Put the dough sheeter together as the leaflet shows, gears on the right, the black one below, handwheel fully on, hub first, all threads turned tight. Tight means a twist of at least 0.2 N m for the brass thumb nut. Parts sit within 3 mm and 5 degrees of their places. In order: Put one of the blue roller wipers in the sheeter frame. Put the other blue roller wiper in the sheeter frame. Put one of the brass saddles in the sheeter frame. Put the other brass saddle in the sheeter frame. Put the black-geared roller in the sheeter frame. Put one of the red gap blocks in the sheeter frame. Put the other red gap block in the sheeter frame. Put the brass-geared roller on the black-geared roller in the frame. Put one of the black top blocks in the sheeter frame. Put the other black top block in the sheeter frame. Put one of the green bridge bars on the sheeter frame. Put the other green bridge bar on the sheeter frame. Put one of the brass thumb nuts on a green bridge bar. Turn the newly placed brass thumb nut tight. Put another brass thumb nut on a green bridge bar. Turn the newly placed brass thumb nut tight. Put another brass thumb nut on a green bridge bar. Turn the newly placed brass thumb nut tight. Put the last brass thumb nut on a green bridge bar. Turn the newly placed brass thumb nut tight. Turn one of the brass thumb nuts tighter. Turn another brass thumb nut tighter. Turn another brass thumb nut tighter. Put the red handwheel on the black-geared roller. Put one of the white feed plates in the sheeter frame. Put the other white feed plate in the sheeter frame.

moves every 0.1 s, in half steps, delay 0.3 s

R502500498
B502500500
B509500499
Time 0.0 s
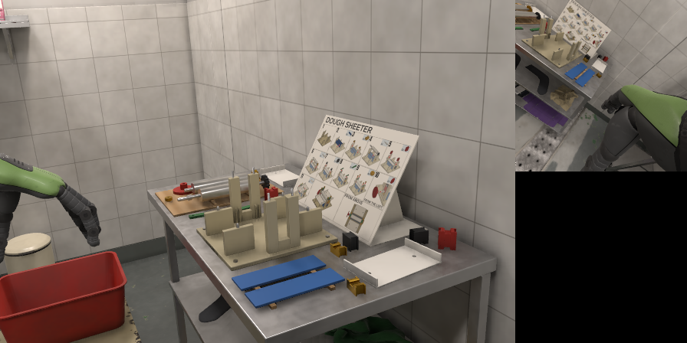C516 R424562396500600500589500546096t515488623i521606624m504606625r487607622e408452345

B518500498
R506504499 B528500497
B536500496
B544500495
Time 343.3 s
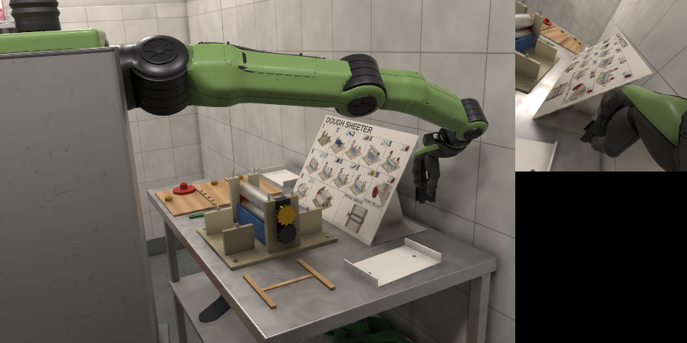C516 R596593518498600508482491598019t514530624i521563625m504564625r487559621e543523462

R437530456492484528500
R427524466492482530500
R421516484492480528500
R419508515493480524500
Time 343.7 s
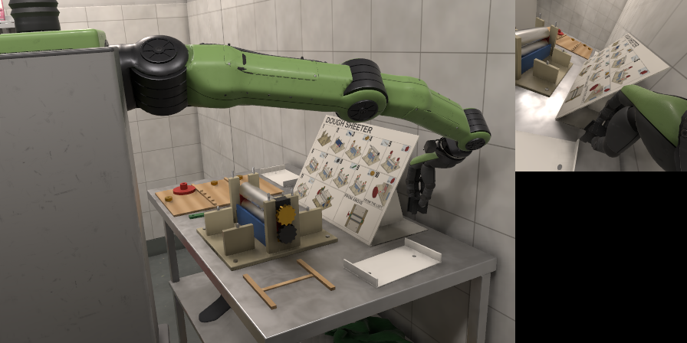C516 R588598510485599504477493597019t514530624i521563625m504564625r487559621e544525460

R420500546496484517500
R429494570496488511500
R436488583
R441484588500498500500
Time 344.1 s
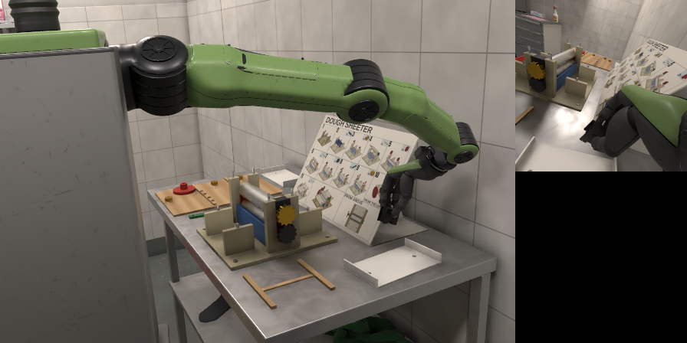C516 R570601509466594495465492593019t514530624i521563625m504564625r487559621e544526459

R443482588502500498500
R443482586501500496500
R438480583501500496500t502516495m501494497
R436476581503500495500
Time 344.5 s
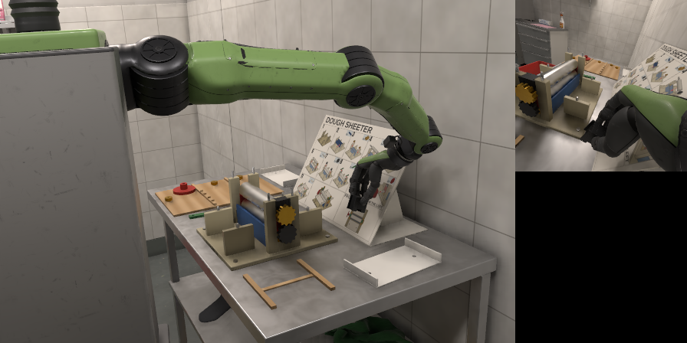C516 R555598529464593493461492592019t514530624i521563625m504564625r487559621e543518468

R433474578503502493500
R430474572503502493500
R427470569505500493500
R424468567504500491500
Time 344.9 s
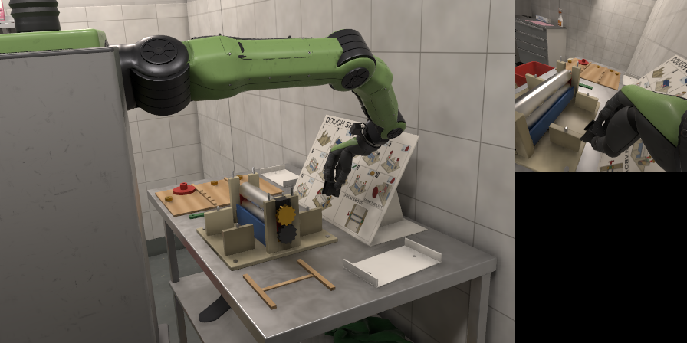C516 R543594544467594493460493592019t515530624i521563625m504564625r487559621e541513474

R424466563506500491500
R420464558506500491500
R417462552506500491500
R414460549508502488500
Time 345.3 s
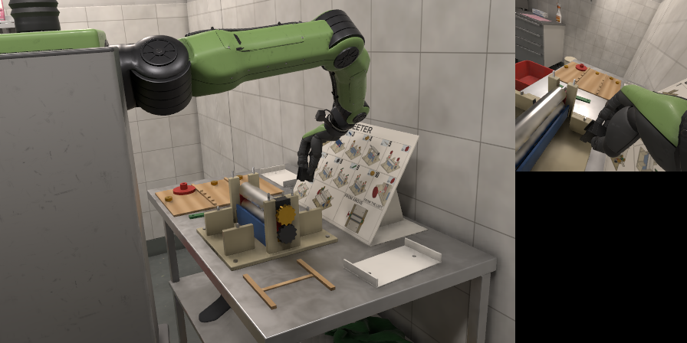C516 R527587559473596496460493592019t515530624i521563625m504564625r487559621e537504482

R411462542510502488500
R406470530509500486500
R405478516509500486500
R416494501507500486500
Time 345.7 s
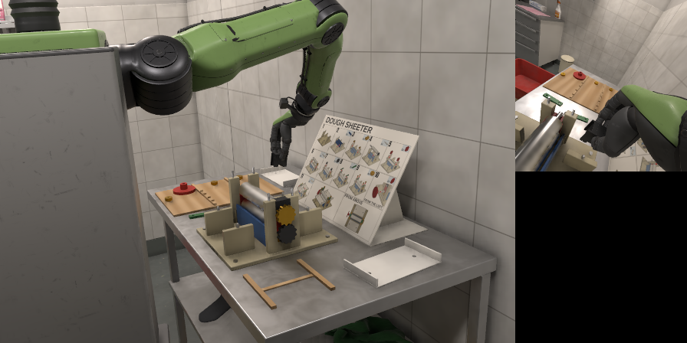C516 R509579570482598501460492591019t515530624i521563625m504564625r487559621e531493490

R434508487506502489500
R455514483502502491500
R472512485501500496500
R486508493
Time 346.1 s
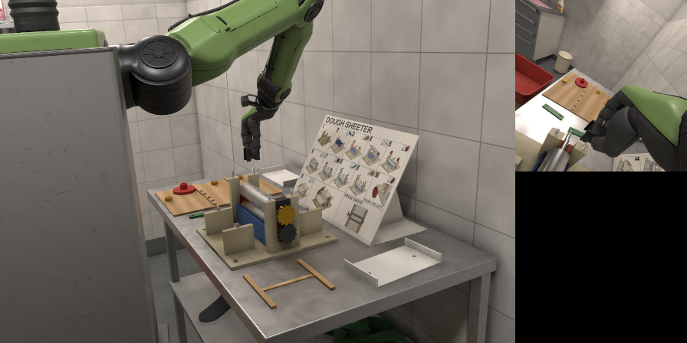C516 R490576573493600507459491591019t515530624i521563625m504564625r487559621e522482497

hold
hold
hold
hold
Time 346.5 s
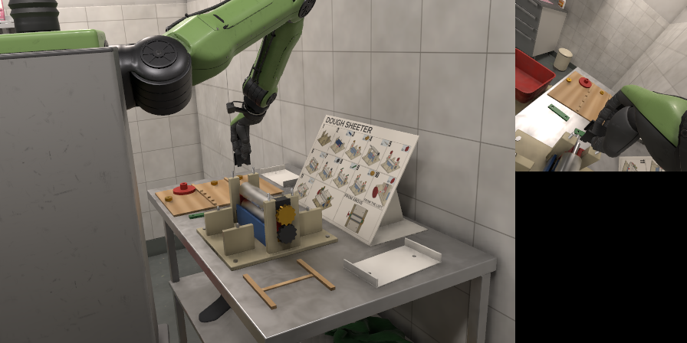C516 R485578570496600508460491591019t515530624i521563625m505564625r487559621e518480499

Rt503517495
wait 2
R500502500498500500500
R502504498496500501500
hold
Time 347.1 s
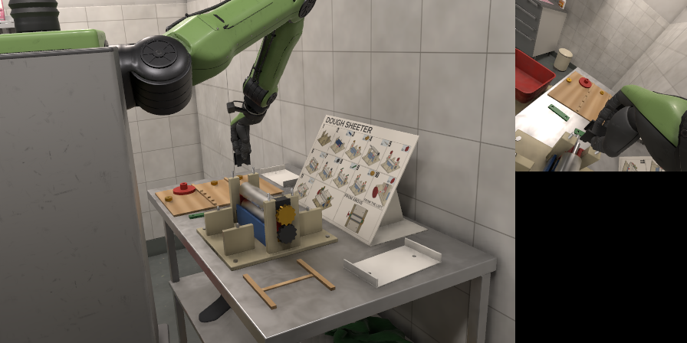C516 R485578570496600508459491591019t515530624i521563625m505564625r487559621e518480499

hold
hold
hold
R498506502e500508498
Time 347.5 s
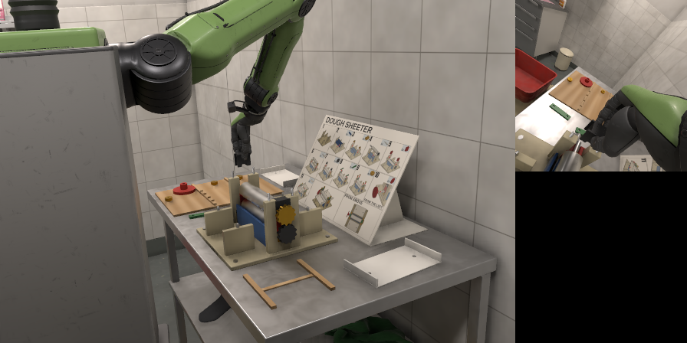C516 R485578570495600506460493591019t516530624i521563625m505564625r487559621e518479499

R498520502e502520498
R500534502e500534500
R500540502e500538500
R501536504e500536500
R498522502e500524500
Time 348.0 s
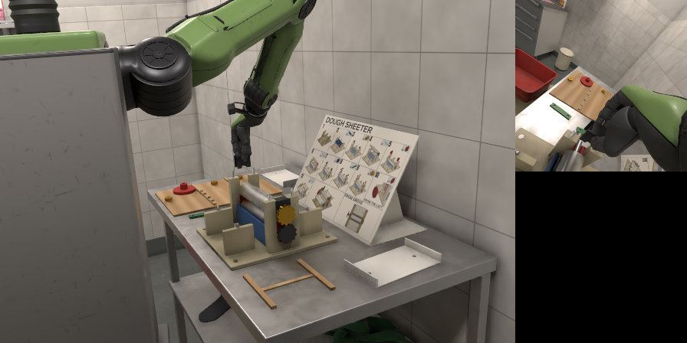C516 R485580570495600506459492591019t516530624i521563625m505564625r487559621e518482499

Re500508500
hold
hold
hold
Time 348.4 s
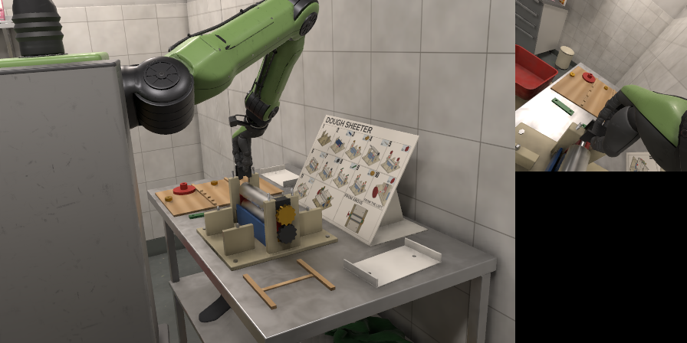C516 R485587570495600506459493591019t516530624i521563625m505564625r487559621e518489499

R500504502
R500512502e500512500
R500526502e502528498
R500536502e500538500
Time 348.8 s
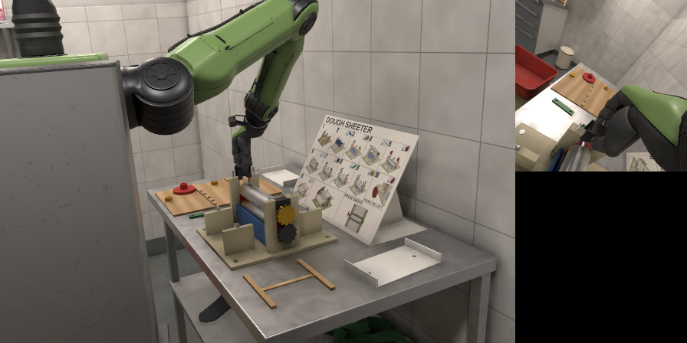C516 R485587570495600506459492591019t516530624i521563625m505564625r487559621e518489499

R500534502e500534500
R498522502e500522500
Rt501517495r501497499
hold
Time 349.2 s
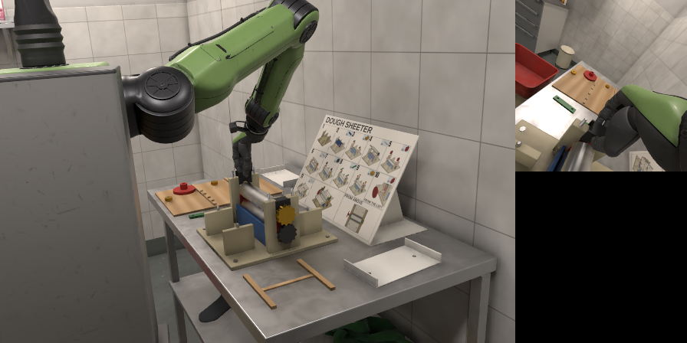C516 R485592570495600506459492591019t515530624i521563625m505564625r487559621e518493499

hold
hold
hold
Rt501509498i500494498m500497499r500498499
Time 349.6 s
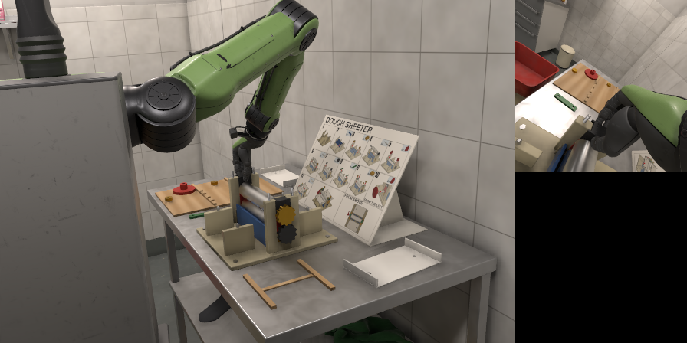C516 R485594570495600506459492591019t515530624i521563625m505564625r488560622e518496499

Rt501500500i500499500m500499500r500499500
Rt500499500i500502500m500502500r500502500
Rt500497500i500503500m500503500r500503500
Rt500496500i500504500m500504500r500504500
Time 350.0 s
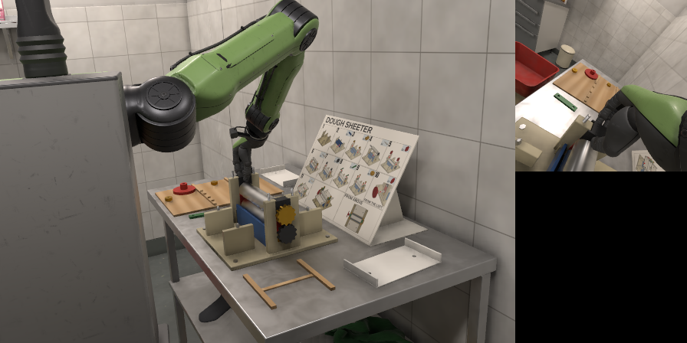C516 R485594570495600506459492591019t515529624i521563625m505564625r488560622e518496499

Rt500494500i500506500m500505500r500509500
Rt500493500r500509500
Rt500493500
hold
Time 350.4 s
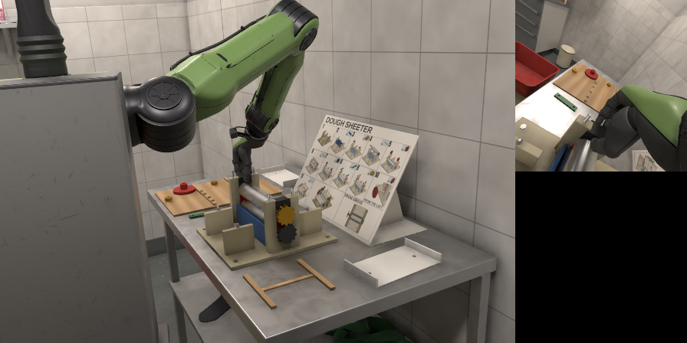C516 R485594570495600506459493591027t515526624i521568625m504569625r488566622e518496499

Rt500496501
hold
Rt499497501
hold
hold
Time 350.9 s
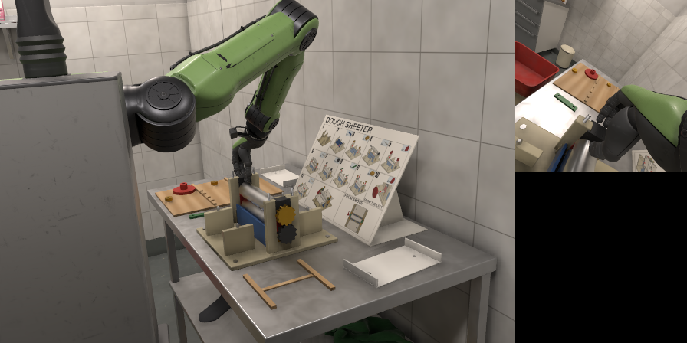C516 R485594570495600506459493591035t515522624i521571625m504571625r488572622e518496499

R502500500t499498501
R502488500e503486497
R500470500e503470497
R500452500t500502500e505458495
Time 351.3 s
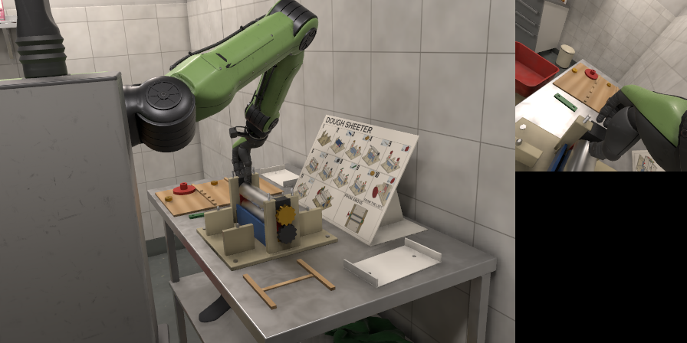C516 R485594570495600506459493591035t515521624i521571625m504571625r488572622e518496499

R500444500t501503499m500501500e505454495
R500446500e505456495
R502450500e503456497
R502458500498500498500e500458500
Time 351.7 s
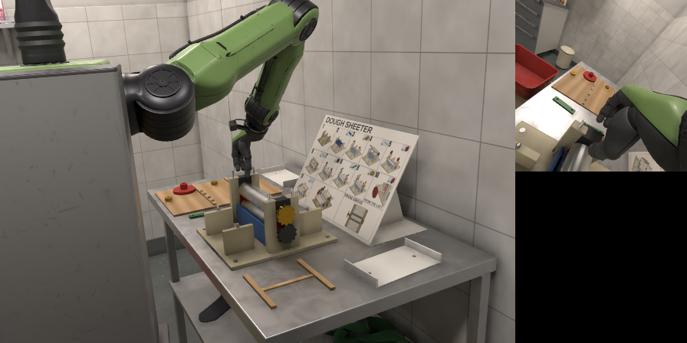C516 R485588570495600506459492591037t514520625i521571625m504571625r488572622e518490499

R502472500e495462505
R500488500
hold
hold
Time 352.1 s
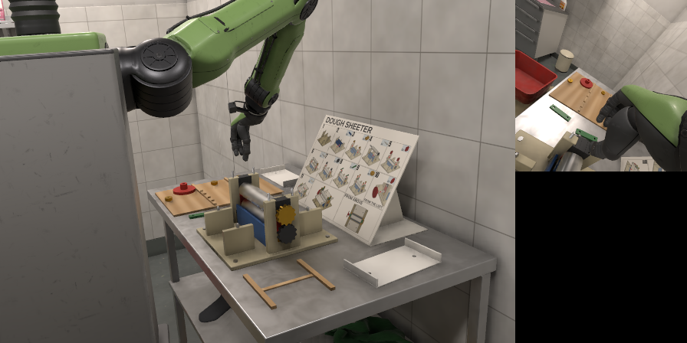C516 R485576570494600506459492591034t515522624i521571625m504572625r488572622e519478499

hold
hold
hold
Rt499495501i499506501m500495498r500498499
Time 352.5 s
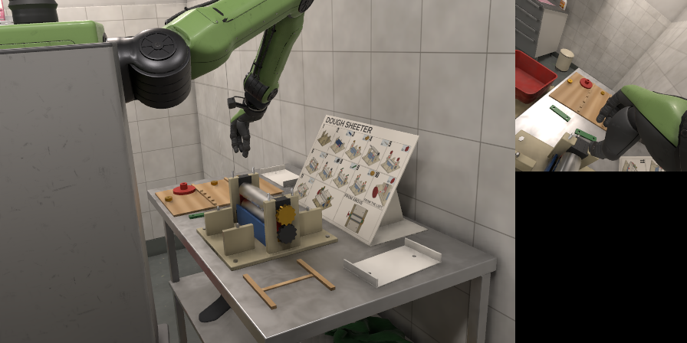C516 R485576570495600506459493591034t515522624i521571625m504572625r488572622e518477499

Rt500485502i498518502m500481485r500485492
R500502502t500474501i496528500m501475469r501473475
Rt500472498i495526497m502481460r502473457
Rt500480496i496516496m502491467r500485458
Rr501495473
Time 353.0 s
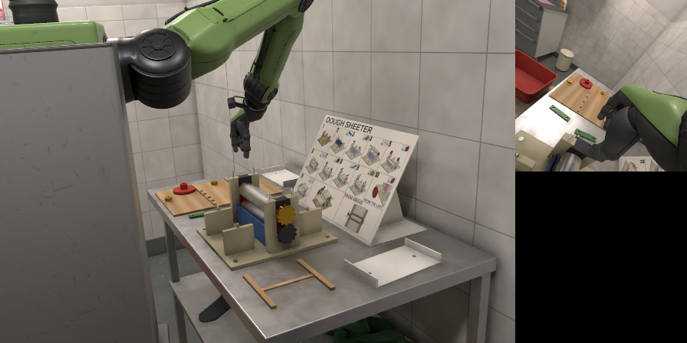C516 R485576570495600506459493591049t515507626i519590628m505552608r489555611e518477499

Rt500496499m500499493r501499488
Rt500499500r501500495
Rm500500499 B500500501
B504500509
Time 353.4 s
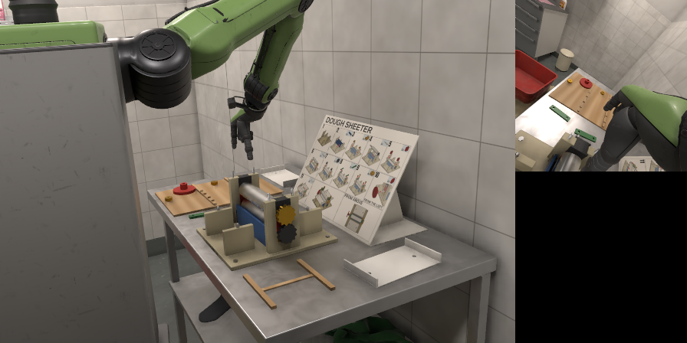C516 R485576570495600506459493591072t515488623i515605624m506544576r490540568e518477499

B512500526
R497502505 B520501544
R491502508 B525501557
B527501559
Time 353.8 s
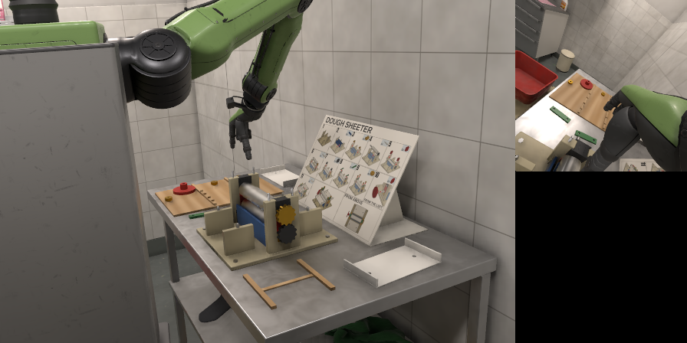C516 R480575573495600506456492590072t515488623i515605624m506544575r490540566e515477504

B524501553
B518501540
R502494489 B510500522
hold
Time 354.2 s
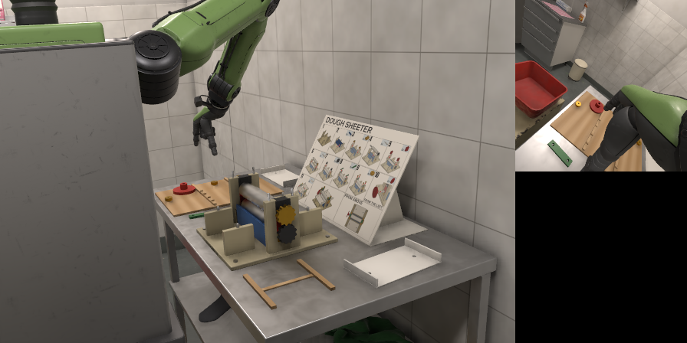C516 R453576591494600504443493582072t515488623i515605624m506544575r490540566e501477523

R512496491
hold
hold
hold
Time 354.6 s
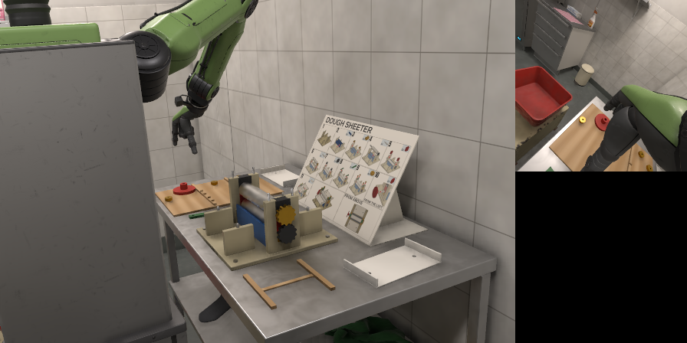C516 R441576595494600504438493578072t515488623i515605624m506544575r490540566e491477535

hold
hold
R505500495500502500500t500501500i500499500
R509516494498508498500t500509501i500491501
